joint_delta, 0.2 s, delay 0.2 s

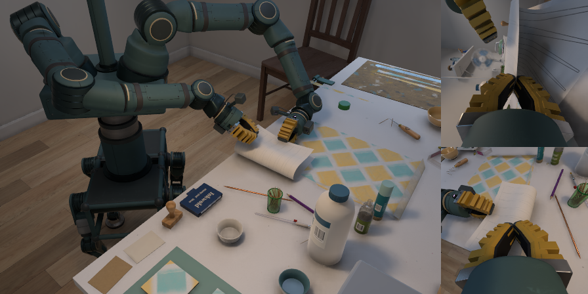R joints -18 105 57 91 28 -46 74, 336 449 97, 29 76 -58, 93 -36 0, 0. L joints 110 71 50 84 16 67 -47, 305 555 49, 77 -61 -17, -13 12 -98, 0. Torso joints 96. Camera 1222 278 731, -80 7 -60, 9 100 -1

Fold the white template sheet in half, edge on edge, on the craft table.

R496504491493491506511500 L502501499497500503499500
